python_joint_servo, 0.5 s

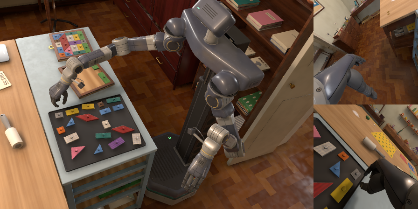R joints 34 68 -69 51 60 -54 -1, 695 -252 72, 0 0 -100, 97 24 0, 11, tips 15 28 125, 15 65 125, 6 44 74, -10 40 66, -21 39 59. L joints 107 38 -61 132 39 -104 16, 310 420 169, 0 0 -100, -87 -50 0, 96, tips 15 12 123, 21 -106 124, 4 -106 125, -13 -107 122, -28 -104 102. Torso joints 617. Base. Camera 848 786 1296, -39 -52 -75, -88 46 14
right.servo_j([0.589, 1.182, -1.212, 0.895, 1.052, -0.942, -0.010])
right.gripper.move(0.011)
right.move_thumb(0.015, 0.028, 0.125)
right.move_index(0.015, 0.065, 0.125)
right.move_middle(0.006, 0.044, 0.074)
right.move_ring(-0.010, 0.040, 0.066)
right.move_little(-0.021, 0.039, 0.059)
left.servo_j([1.863, 0.660, -1.063, 2.310, 0.687, -1.815, 0.284])
left.gripper.move(0.096)
left.move_thumb(0.015, 0.012, 0.123)
left.move_index(0.021, -0.106, 0.124)
left.move_middle(0.004, -0.106, 0.125)
left.move_ring(-0.013, -0.107, 0.122)
left.move_little(-0.028, -0.104, 0.102)
torso.move(0.617)
base.move(0.000, 0.000, 0.000)

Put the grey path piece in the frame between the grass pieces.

right.servo_j([0.457, 1.185, -1.167, 0.698, 1.130, -0.876, -0.180])
right.gripper.move(0.012)
right.move_thumb(0.016, 0.028, 0.125)
left.servo_j([1.865, 0.660, -1.062, 2.311, 0.688, -1.815, 0.283])
